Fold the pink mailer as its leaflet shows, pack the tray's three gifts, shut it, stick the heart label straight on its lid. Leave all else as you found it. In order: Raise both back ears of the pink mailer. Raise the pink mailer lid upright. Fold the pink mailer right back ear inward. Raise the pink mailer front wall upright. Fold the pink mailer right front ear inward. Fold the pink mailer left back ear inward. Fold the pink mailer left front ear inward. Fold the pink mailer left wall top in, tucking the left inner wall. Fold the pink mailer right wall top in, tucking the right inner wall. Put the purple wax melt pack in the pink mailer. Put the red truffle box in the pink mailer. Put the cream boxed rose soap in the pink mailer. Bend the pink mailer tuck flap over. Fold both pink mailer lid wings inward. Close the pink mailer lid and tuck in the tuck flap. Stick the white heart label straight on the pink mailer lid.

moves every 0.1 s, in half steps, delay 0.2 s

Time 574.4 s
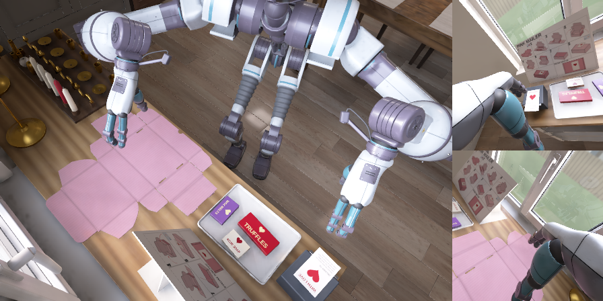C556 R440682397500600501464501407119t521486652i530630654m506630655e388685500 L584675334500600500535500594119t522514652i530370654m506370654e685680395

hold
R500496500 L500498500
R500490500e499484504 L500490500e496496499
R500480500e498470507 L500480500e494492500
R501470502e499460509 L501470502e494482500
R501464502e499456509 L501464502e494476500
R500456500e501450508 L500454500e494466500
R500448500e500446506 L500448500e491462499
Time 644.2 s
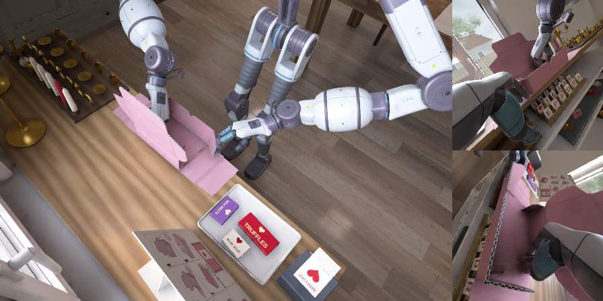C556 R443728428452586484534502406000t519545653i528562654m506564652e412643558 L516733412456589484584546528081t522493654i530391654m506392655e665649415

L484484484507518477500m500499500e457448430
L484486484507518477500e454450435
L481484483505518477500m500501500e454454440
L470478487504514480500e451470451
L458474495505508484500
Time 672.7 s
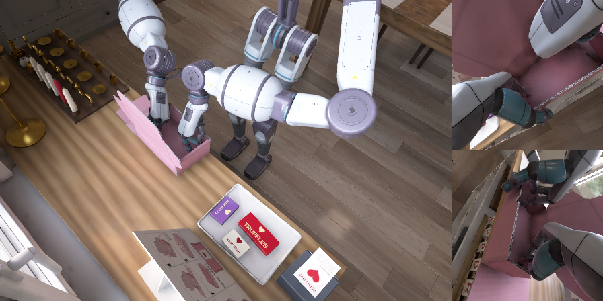C556 R443728428453587484535502407000t519546653i528562654m506565653e412643558 L492721411542591503558470576033t566471649i527376655m508459586e588643381

L500490494502510499500
L504496486500514500500
L507498483500518500500
L507498483500516500500
L506502485500510500500
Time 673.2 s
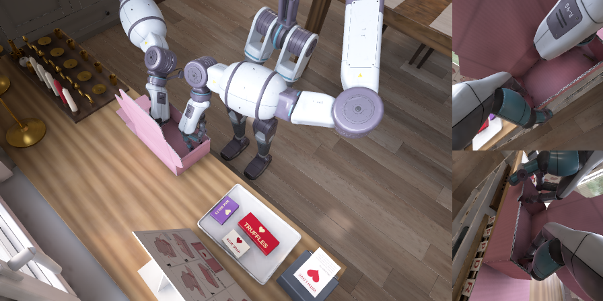C556 R443728428452586484535502406000t518546652i528562654m506566653e412643558 L493717411542591502561470573033t566471649i527377655m508459586e590640380

L505506490
hold
hold
hold
L502502493
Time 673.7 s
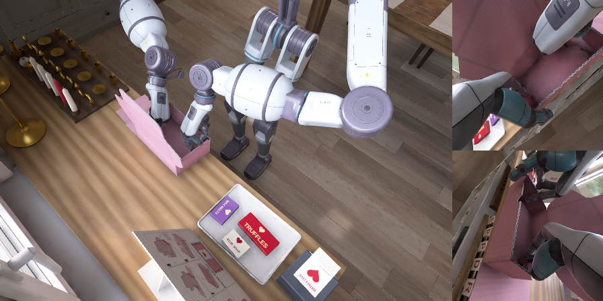C556 R443728428452586484535502406000t518546652i528562654m506566653e412643558 L495717408542591498569470566033t566471649i527377655m508459586e593638379

L503502490
hold
Li498498499
hold
hold
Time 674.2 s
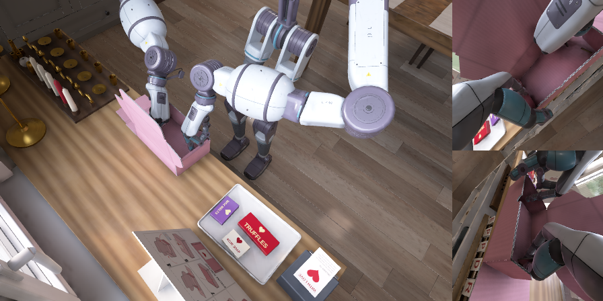C556 R443728428452586483535501406000t518546652i528562654m506566653e412643558 L496717408542591498569470566032t566471649i528377656m508459586e594638378

L504504492
L505504490
L505504490
hold
hold
L502510495
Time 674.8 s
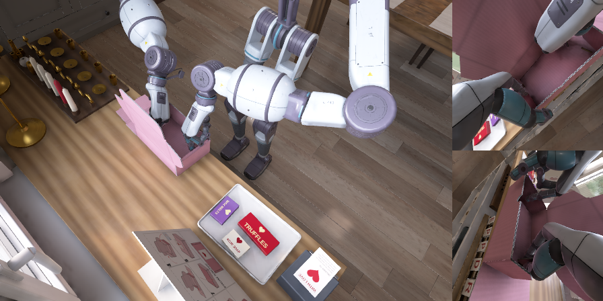C556 R443728428453586483535501406000t518546652i528562654m506566653e412643558 L496717407541591498569470565032t566471649i530378656m508459586e595638378

L502514495e494500500
L502520495
L502526493
L504528494
L504528494
L507528496
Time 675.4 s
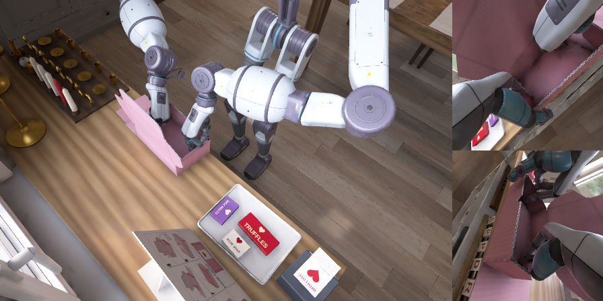C556 R443728428452586483535501406000t518546652i528562654m506566653e412643558 L496719407541591498570471566032t566471649i529378656m508459586e595638378

Lm500499501
hold
hold
L508530497
L508532497
hold
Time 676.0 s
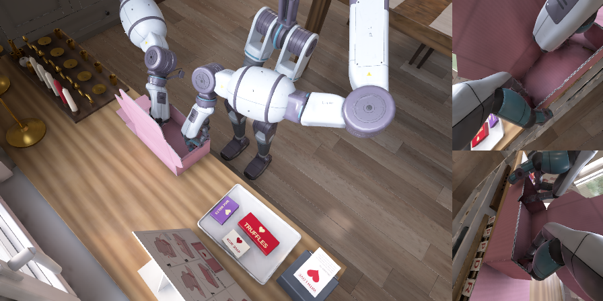C556 R443728428452586483535501406000t518546652i528563654m506566653e412643558 L495719407539592496570473566030t566471649i529381657m509460583e595639379

L510532499m499499502
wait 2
L510536499
L510540499m500499502
hold
L511540501
hold
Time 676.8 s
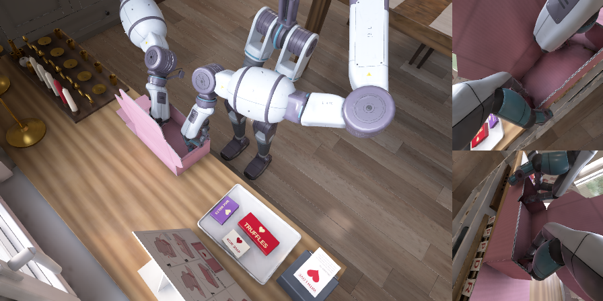C556 R443728428452586483535501406000t518546652i528563654m506566653e412643558 L495720406538592496570474567029t566471649i529382657m509461581e595639379

hold
L510530499m499499502
R496538512 L509520497505500490500
R496540512 L506512494
R496540512 L504502492504500492500
R496542512 L501494489
L500488487502500495500
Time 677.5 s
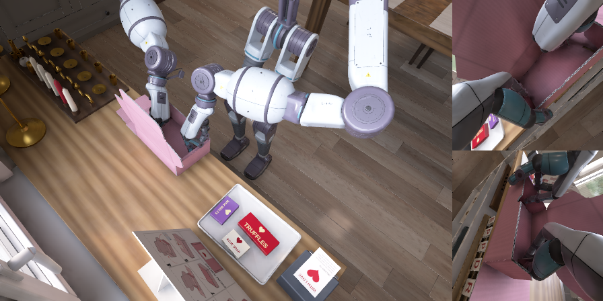C556 R443728428452586483535501406000t518546652i528562654m506566653e412644559 L495720406540592496570473566030t566471649i529381657m510461581e595639379

L498490488
Le496490495
hold
hold
R496548512
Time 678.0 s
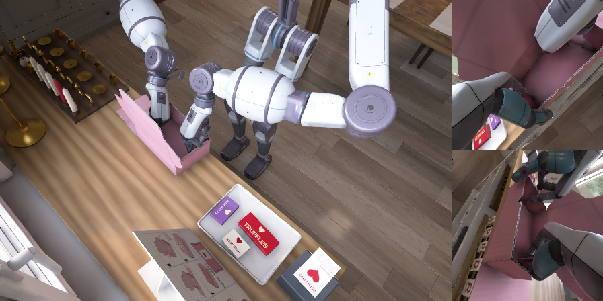C556 R443728428452586483535501406000t518546652i528562654m506566653e412644558 L495717405542591497571469563031t566471649i530379656m509461582e594637378

R496550512 L501504496
hold
R494552515
hold
hold
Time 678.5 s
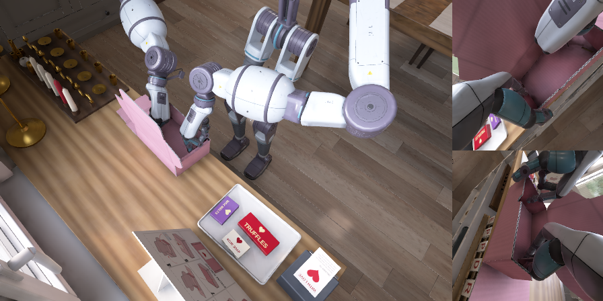C556 R443728428452586483535501406000t518546652i528562654m506565653e412644558 L495717405542591497571469564031t566471649i530378656m509461582e594636377

L503504490
L506506487
R493550515 L507506485
L509506484
Li496498499
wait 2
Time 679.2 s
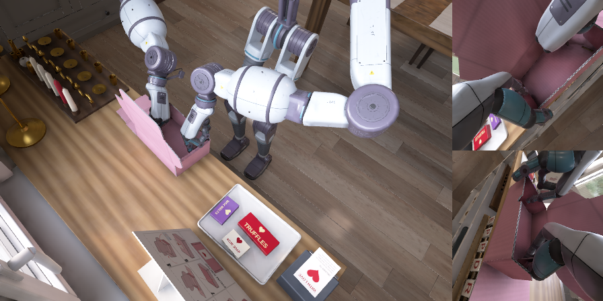C556 R443728428453586483535501406000t518546652i528562654m506566653e412644559 L496717405541591497572470563032t566471649i532377656m509461582e596636377

L503510490497486497500
R493552515 L502512495497478497500
L501512497499474496500i496499499
L501514497499476496500
L502522495499482496500
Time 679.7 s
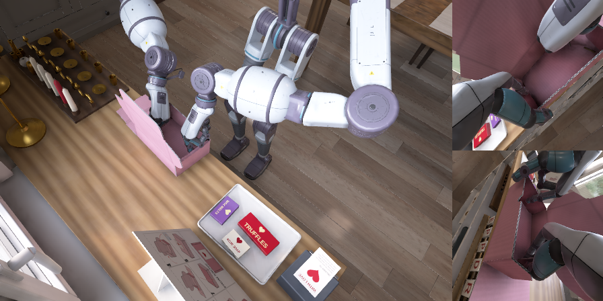C556 R443728428453586483535501406000t518546652i528562654m506566653e412644559 L495717405541591498569470566032t566471649i533377656m509461582e595637378

L504528492
L506530492
L505528490i496497499
hold
L508526493
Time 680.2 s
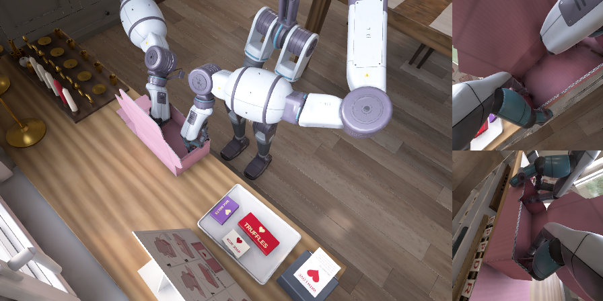C556 R443728428453586483535501406000t518546652i528562654m506566653e412644559 L495719406540592501563472572030t566471649i533380656m509461581e594640379

hold
hold
L508530493i497496499
L508536493
Lm500499501
hold
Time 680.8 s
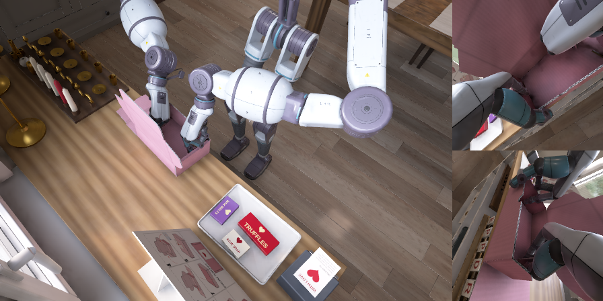C556 R443728428452586483535501406000t518546652i528562654m506566653e412644559 L494720406539592500563473572029t566471649i534381657m510462580e594640379

Lt501501500
Lt503502499m499499503
hold
L511540496t503502499
L509544497t497501501m500499502e493508504
L511544496t495501501
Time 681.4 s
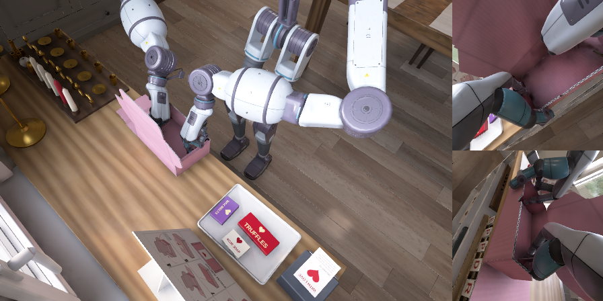C556 R443728428452586483535501406000t518546652i528562654m506566653e412644559 L494720405538592500563474573031t569473649i534382657m510462578e594641380

L512544498t495501501i497496499
Lt498502500
R494506494502500499500 L494506494502500499500t499502501
Lt499501501m499499503
Lt498500501i497496499
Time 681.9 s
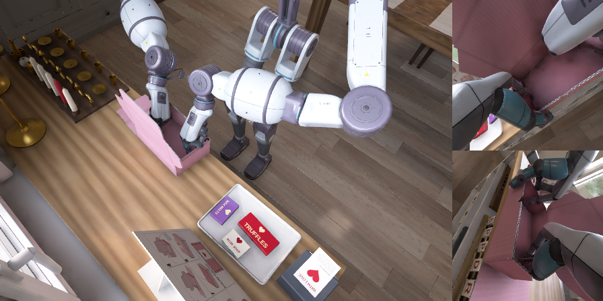C556 R443728428452586483535501406000t518546652i528563654m506566653e412644559 L494720405538593500563474573032t564475649i535382657m511463576e594640379

R497508499 L499506496501498496500t499500500i498498500m500499502
Li498499500
R503508503 Li498501500
Li499500500
R501526510504500499500 L510524505502496493500i499500500
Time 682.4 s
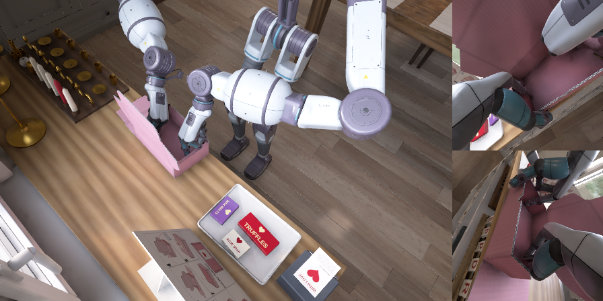C556 R442728427452586483535501406000t519546653i529562654m506566653e412644559 L493720404537593499564475573036t563476650i532378656m510462579e594640379

R502550518506502498500 L519542506504494488500
R500552519508502497500 L522546507506496487500
R500552519
L521544505
L518540502504496494500
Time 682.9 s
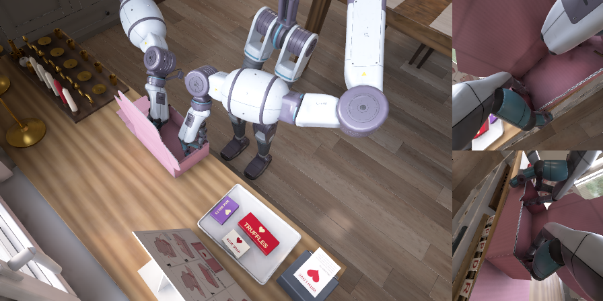C556 R443728427452586483535501407000t518546652i528562654m506567653e413644558 L493721404541591500562472573036t563476650i533377656m511463576e592640380

hold
R498552518 L518536502m499499503
L518522502504500501500
L518504504501506510500m500499502e540492495
L516484503498510518500e552482491
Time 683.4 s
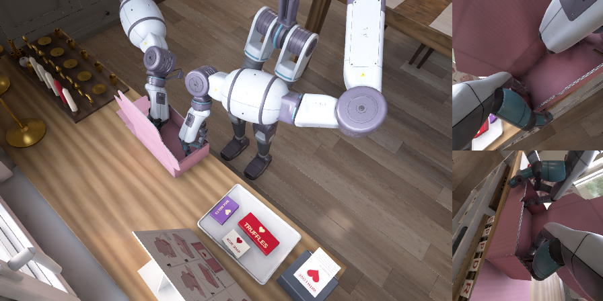C556 R443728427453586483536501407000t517546652i527562654m506567653e413644558 L493721405541591500562473574035t563476650i533377656m511463575e591641380

L508464497495512523500
L499438492500518530500
L499418484505526539500
L501434485507524532500
L501470491503512516500e547470496
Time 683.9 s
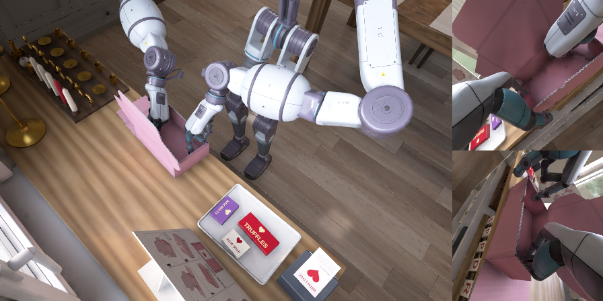C556 R443728427453586483535501407000t517546652i527562654m506566653e412644559 L495712405521597493575488565035t563476650i531378656m511462577e604637378

R500552517 Le510490499
hold
hold
hold
hold
